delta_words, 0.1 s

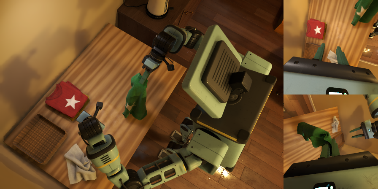R 100 957 452, -38 75 -54, -43 -66 -62, 8. L -130 1031 281, -11 91 41, 81 32 -49, 38. Base. Camera 1412, 9 92 37, 100 -10 0

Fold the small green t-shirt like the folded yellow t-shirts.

R left 1 away 7 cw 2 close 1 L right 8 down 1 away 9 tipaway 2 ccw 1 tipright 1
